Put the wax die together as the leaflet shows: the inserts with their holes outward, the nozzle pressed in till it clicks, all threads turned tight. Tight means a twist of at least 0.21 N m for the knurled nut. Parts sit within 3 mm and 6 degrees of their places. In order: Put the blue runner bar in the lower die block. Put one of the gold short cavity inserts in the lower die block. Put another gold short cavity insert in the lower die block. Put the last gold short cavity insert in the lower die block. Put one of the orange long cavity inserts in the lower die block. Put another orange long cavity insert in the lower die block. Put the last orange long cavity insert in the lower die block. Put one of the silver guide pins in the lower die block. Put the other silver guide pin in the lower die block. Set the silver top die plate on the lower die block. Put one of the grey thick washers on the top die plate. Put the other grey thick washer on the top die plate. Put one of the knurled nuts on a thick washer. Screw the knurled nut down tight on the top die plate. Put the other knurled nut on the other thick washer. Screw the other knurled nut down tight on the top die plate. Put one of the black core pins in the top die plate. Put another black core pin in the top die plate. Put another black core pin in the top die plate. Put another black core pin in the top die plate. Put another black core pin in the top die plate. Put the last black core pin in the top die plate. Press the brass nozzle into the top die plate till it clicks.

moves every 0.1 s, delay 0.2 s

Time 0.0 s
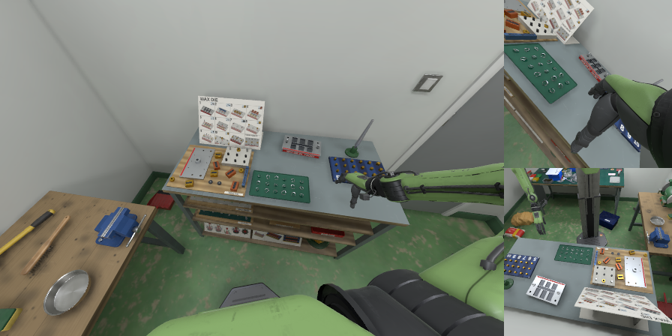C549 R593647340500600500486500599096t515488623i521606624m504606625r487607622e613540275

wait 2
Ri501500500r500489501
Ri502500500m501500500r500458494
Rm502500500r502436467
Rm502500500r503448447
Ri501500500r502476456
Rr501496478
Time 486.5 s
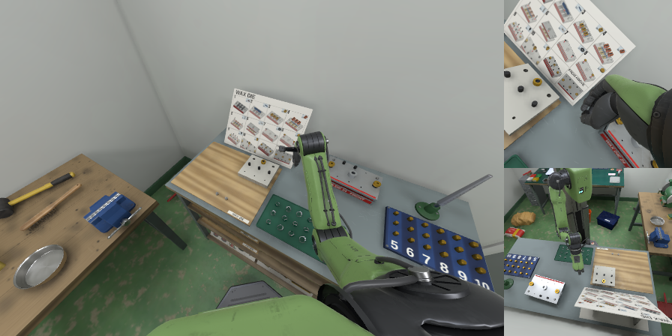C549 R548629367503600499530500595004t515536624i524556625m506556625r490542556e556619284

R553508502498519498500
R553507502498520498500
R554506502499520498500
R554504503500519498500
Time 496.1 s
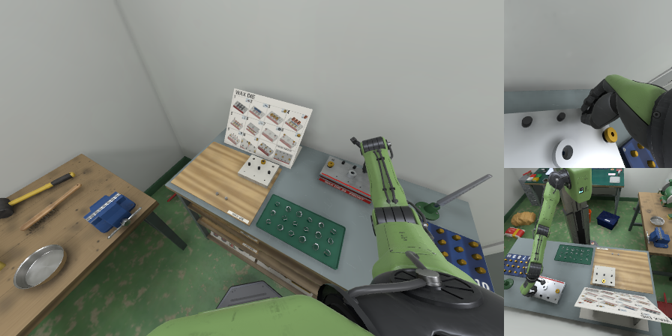C549 R629646369504600503595496531004t515536624i523555625m506556625r490543556e585600287

R500500501t501512496
hold
hold
hold
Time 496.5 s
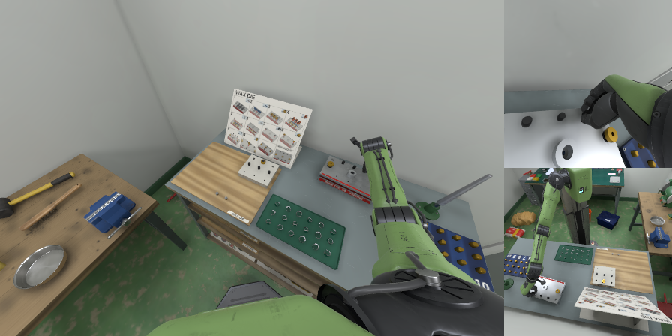C549 R629646369504600503595496531004t515536624i523555625m506556625r490543556e585600287

hold
hold
R500500500
R501499499500501500500
R502499499
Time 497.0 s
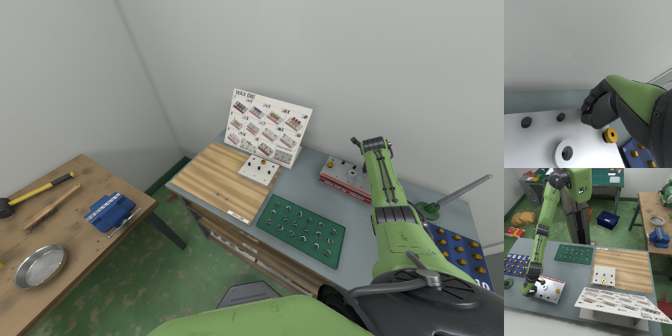C549 R629646369503600503595496531004t515536624i523555625m506556625r490543556e585600287

hold
R501500499
R500500498500501500500
R499500498
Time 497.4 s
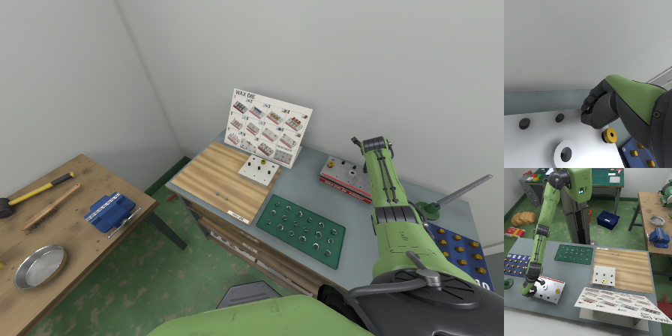C549 R629646369503600503595496530004t515536624i523555625m506556625r490543556e585600287

Rt501508497i499496498m500496498
R500502499i499496499
R500504499
R499504499500499500500t500508498
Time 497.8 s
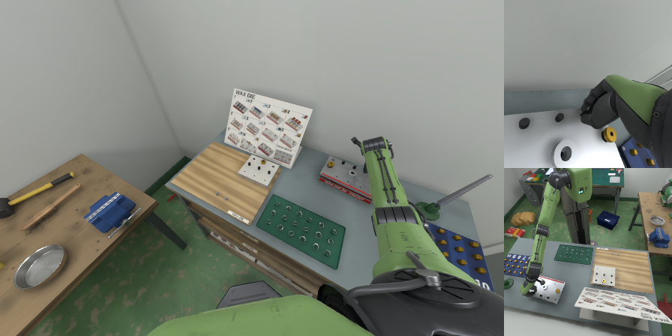C549 R629646368503600503596496529004t515536624i523555625m506556625r490543556e585600287

hold
hold
Rt500510497i499494498m500495498
Rt501512496i499493497m500494497
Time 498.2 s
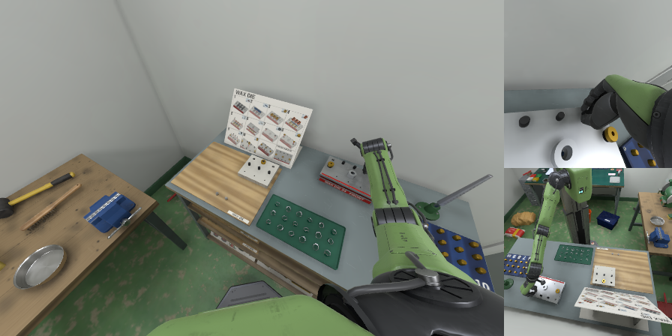C549 R629647368504600503595496530005t515536624i523556625m506556625r490543556e585600286

R500500500t501510497i499494498
hold
R500500501m499495497
R500500501
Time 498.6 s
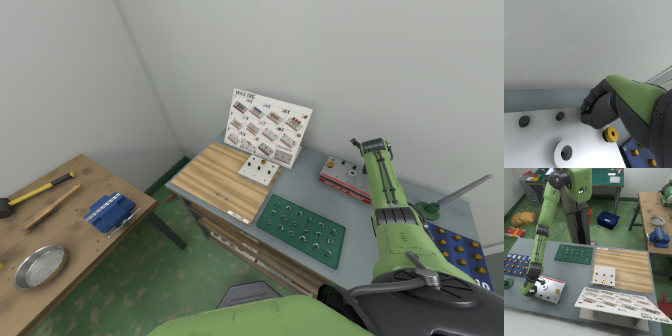C549 R629647368504600503595496530004t515536624i524555625m507556625r490543556e585600287

R501500501
R501500501500499500500
Rt500508497i498496498m500496498
hold
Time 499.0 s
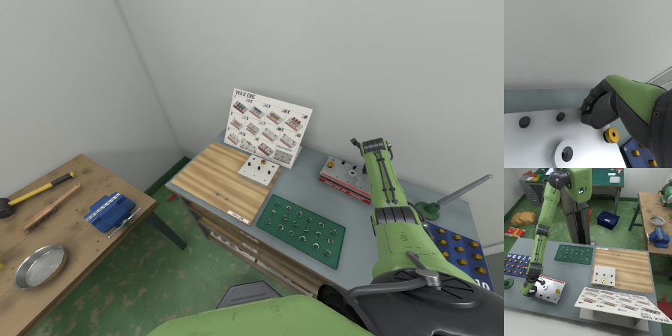C549 R629647369503600503595496530004t515536624i524555625m506556624r490543556e585600287

hold
Rm500496499
hold
R501499500
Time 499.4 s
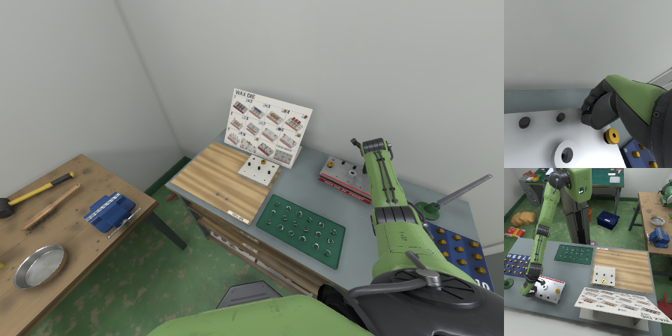C549 R629647369503600503595496531005t515536624i523555625m506556624r490543556e585600287

hold
Rt501509497
Rt501510497m500495497
Ri499495498
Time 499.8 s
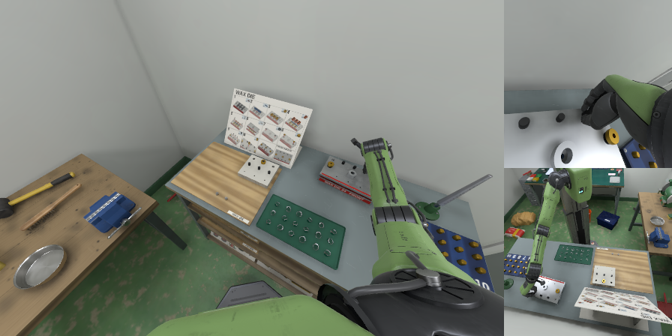C549 R630647369503600503595496531005t514536624i523556625m506556625r490543556e585600287

R500500499
R501501500
R501502500500499500500t501511497
R501503501
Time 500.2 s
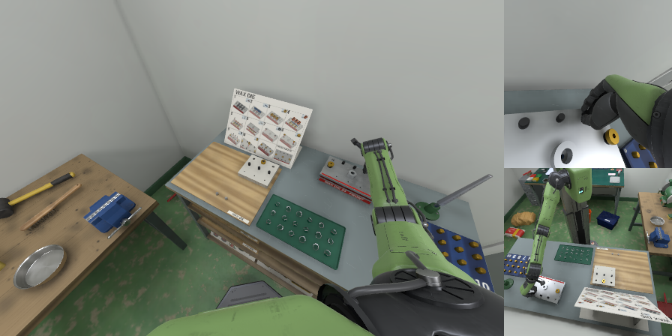C549 R630647369504600503595496531004t515536624i523555625m507556625r490543556e585600287

R501503501t501513496i499494498m499494497
R501502501
hold
R501503500500499500500
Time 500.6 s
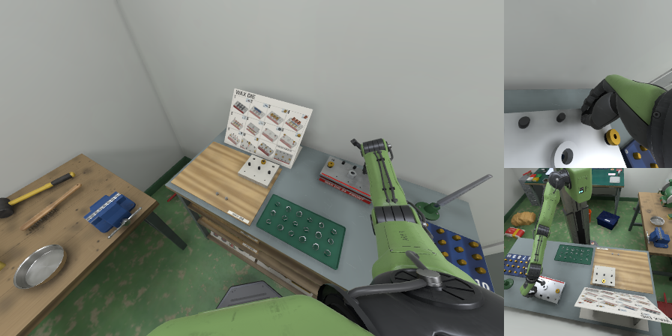C549 R630648369503600503595496532004t514536624i523555625m506555624r490543556e585600288

R501503500
R501503500
R501501500
hold
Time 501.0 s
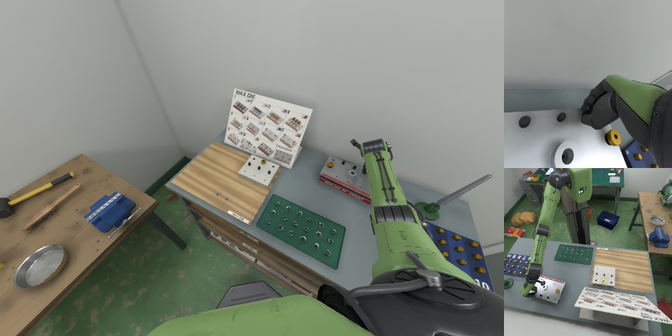C549 R630648370503600503594496533004t514536624i523555625m506555624r490543556e585600288

hold
hold
hold
hold
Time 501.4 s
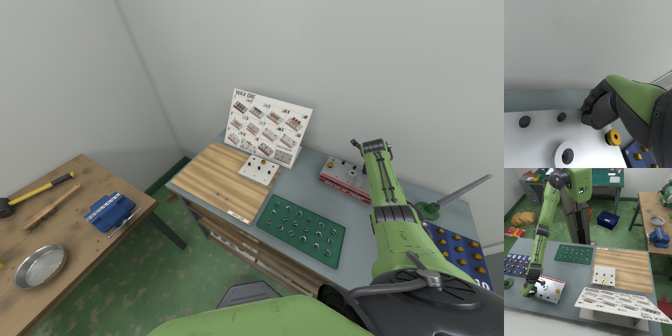C549 R630648369503600503594496533004t514536624i523555625m506555624r490543556e585600288

Rt501507498i500497499m500497499
Rt500501500i500500501m500499500
Rt500498500i500502500m500502500
Rt500497500i499503500m500503500
R501501500t500496500i500504500m500504500
Rt500495500i500506500m500506500r500499502
